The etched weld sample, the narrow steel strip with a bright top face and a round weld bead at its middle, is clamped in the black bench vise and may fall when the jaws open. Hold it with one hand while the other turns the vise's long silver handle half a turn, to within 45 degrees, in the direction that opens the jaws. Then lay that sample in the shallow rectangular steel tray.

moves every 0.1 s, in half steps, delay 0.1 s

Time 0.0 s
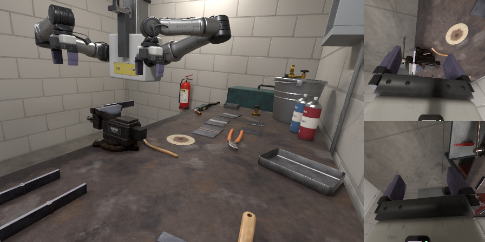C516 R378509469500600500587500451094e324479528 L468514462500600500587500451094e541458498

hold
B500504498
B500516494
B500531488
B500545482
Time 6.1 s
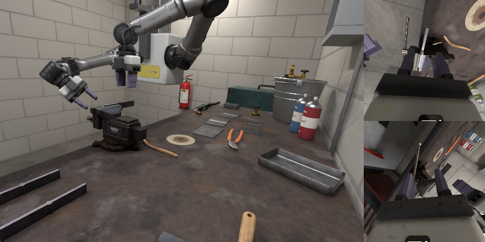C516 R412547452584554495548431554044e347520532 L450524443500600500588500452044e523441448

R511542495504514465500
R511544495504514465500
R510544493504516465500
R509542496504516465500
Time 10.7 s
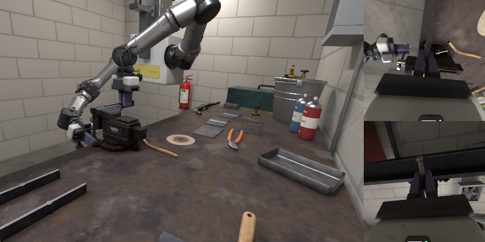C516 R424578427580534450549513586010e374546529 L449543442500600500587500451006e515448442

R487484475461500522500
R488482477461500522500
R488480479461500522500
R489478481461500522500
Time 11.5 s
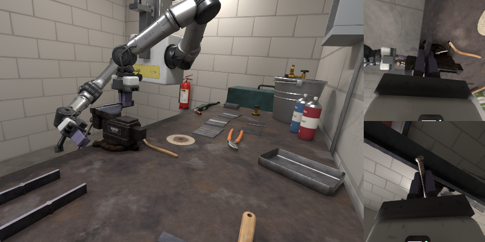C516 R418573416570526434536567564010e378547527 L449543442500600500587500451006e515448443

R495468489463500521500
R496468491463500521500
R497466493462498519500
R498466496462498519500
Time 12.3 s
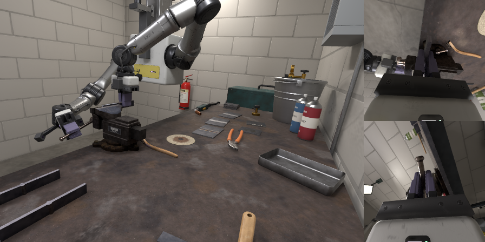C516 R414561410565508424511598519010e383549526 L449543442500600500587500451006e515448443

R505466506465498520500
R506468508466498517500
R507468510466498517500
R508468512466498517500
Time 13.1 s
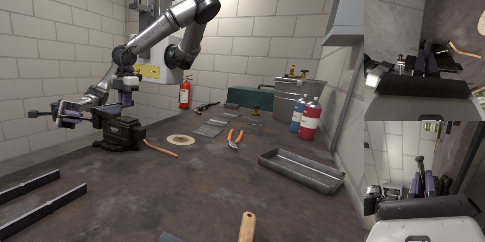C516 R415547411566487426481593467010e387552527 L449543442500600500587500451006e515448443

R511486515482498508500
R507496510495498502500
hold
hold
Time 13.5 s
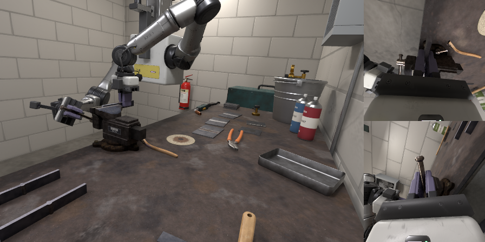C516 R415544412567483428475586456010e388552528 L449543442500600500587500451006e515448443

R505502506503498497534 L501478502
L503454501500498500500
L514436498500494500500
L533434492500490500500
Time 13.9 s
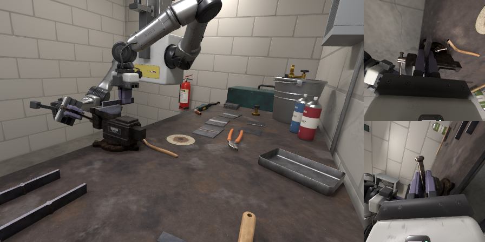C516 R416544412567482428475586456016e388553528 L449536442500600500587500451006e519445445

L562452477500484500500
L587480465500478500500
R502500499 L601502461500476500500e607536520
R501502502 L604512462500476500500
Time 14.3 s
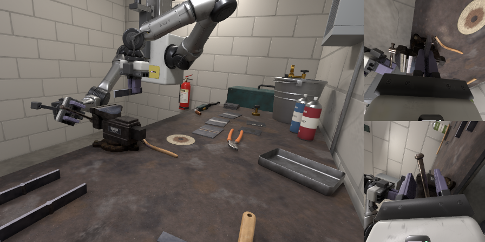C516 R416544413567482428476587457044e388553528 L464528437500600500593500463006e539447450

R493502510e500510509 L604514462499476498500
R484504518e493514518 L605514460497476499500
R476506526e485518524 L605514460497476499500
R472508530e480520529 L602516463499476498500
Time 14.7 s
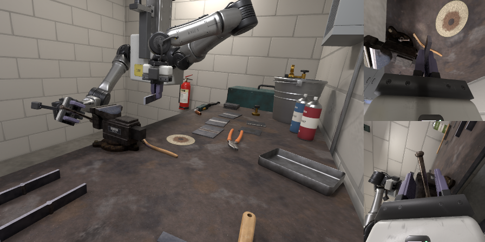C516 R414545415567483428476587457044e386555531 L486531429499600500598501480006e561460457

R470508531 L590514466499478498500
R472506530 L577512470499480498500e556568532
R474506529 L571510473499482498500e539524533
R470508531 L578510469499482498500e527482536
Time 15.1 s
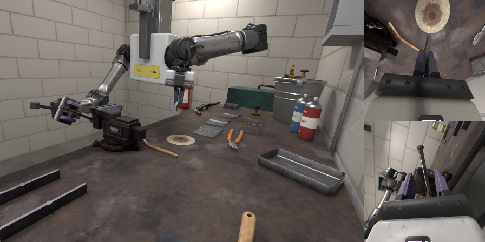C516 R408547422567483428476587457044e382560538 L504534422499600500600501496006e574473465

R467508534 L592510466499480498500e522462539
R470508535 L600512464500476500500
R471506533 L602512463500474500500
R480504520 L605512460499476498500
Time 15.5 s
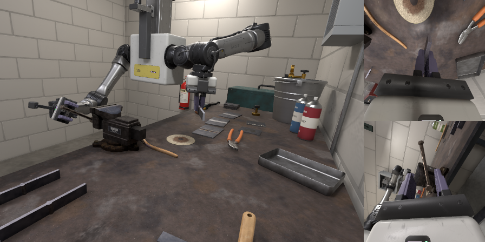C516 R401548429567483428476587457044e377563544 L523537416499600500599501512006e577464473

L603512461499476498500
L605512460497476499500
R502500499 L605514460497476499500
L603514461499476498500
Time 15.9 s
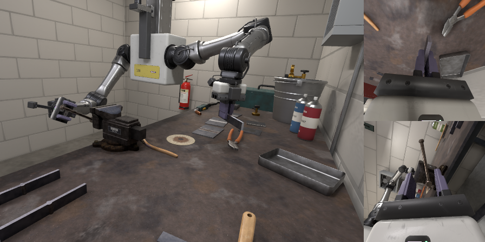C516 R399549431567482428476587457044e377563545 L546540408500600500596500529006e579462476

L601514461500474500500
L603514461500474500500
L603516461499476498500
L599522462499476498500
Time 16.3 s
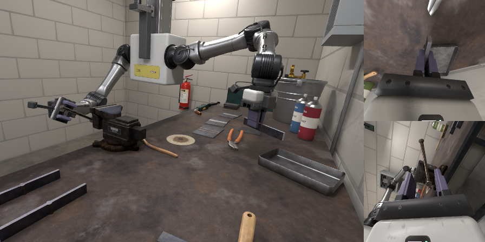C516 R399549431567482428476587457044e377563545 L568543400499600501589500546006e580468474

L594528465499476498500
L583530470499480498500
L569528473499482498500
L543518483
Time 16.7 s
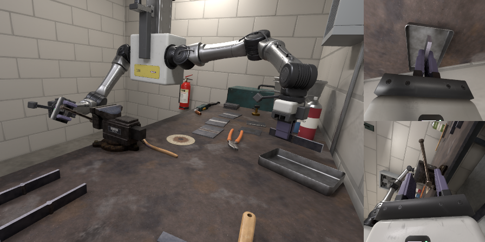C516 R399549431567482428476587457044e377563545 L587549393500600500580500560006e579479470

L516506493500496500500
L501500497
hold
L498500501499500498500
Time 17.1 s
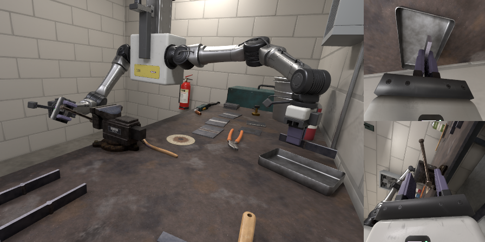C516 R399549431567482428476587457044e377563545 L591551392500600500578500563006e579481469

L500498500
L499508498
L496536495
L494558496
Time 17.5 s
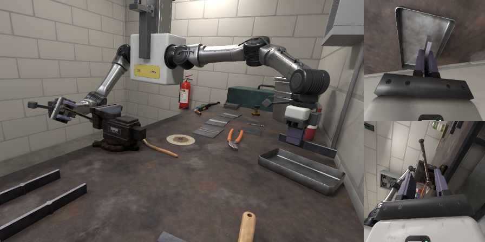C516 R399549431567482428476587457044e377563545 L591552392500600500578500563006e578483468

L495560498
L497550497
L501540497497500499500
L501532497
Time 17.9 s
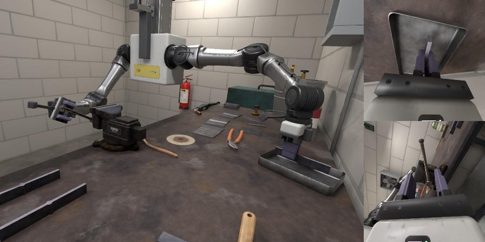C516 R399549431567482428476587457044e377563545 L590565391500600500578500563006e577490466

L500526500
L500520500
L500510500
hold
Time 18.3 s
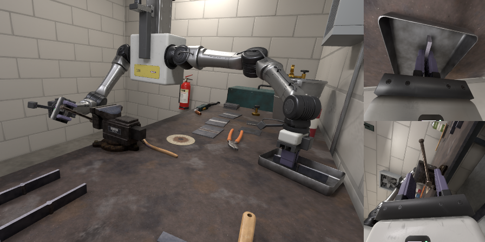C516 R399549431567482428476587457044e377563545 L590569391500600500578500563006e577492466

hold
hold
L500504500500500500524
hold
hold
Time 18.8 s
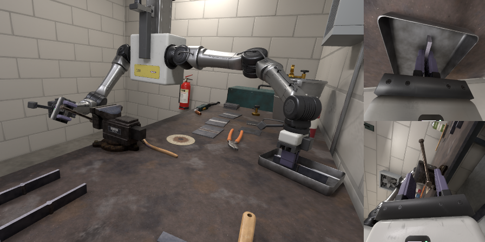C516 R399549431567482428476587457044e377563545 L590570391500600500578500563006e577493466

hold
hold
L500500500
hold
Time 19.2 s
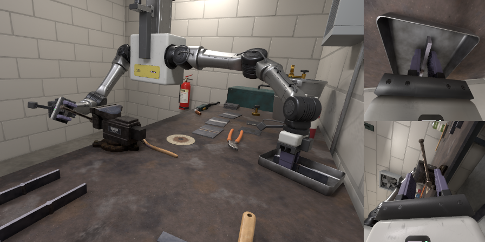C516 R399549431567482428476587457044e377563545 L590570391500600500578500563028e577493466

hold
L500490500
L500464500
L500434500
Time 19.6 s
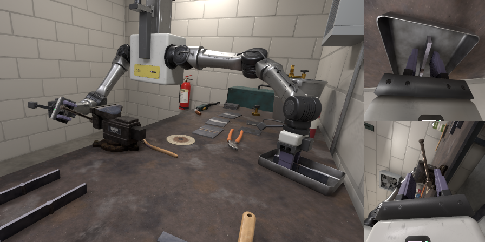C516 R399549431567482428476587457044e377563545 L590568391500600500578500563030e577491466

L501412497
L499402498
L500406500
L501424502500500500500
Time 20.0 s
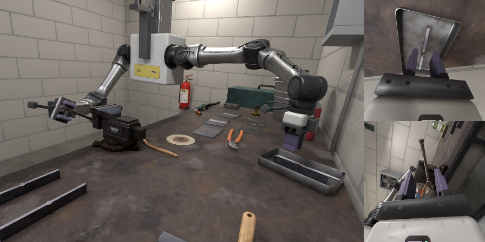C516 R399549431567482428476587457044e377563545 L590550391500600500578500563030e579480469

L500460500
hold
L498502501
hold
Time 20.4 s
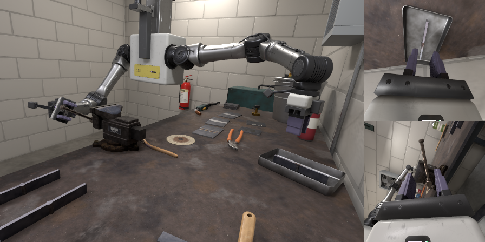C516 R399549431567482428476587457044e377563545 L590542391500600500578500563030e579477470

hold
hold
hold
hold
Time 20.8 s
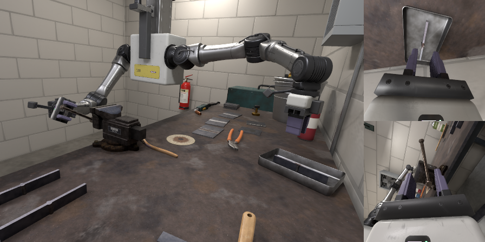C516 R399549431567482428476587457044e377563545 L590542391500600500578500563030e579477470

hold
hold
hold
hold
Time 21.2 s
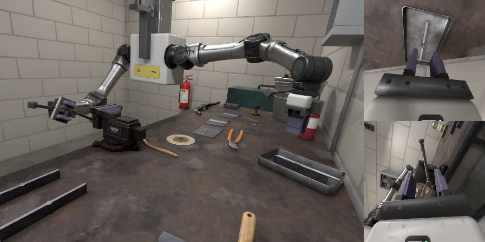C516 R399549431567482428476587457044e377563545 L590542391500600500578500563030e579477470

done
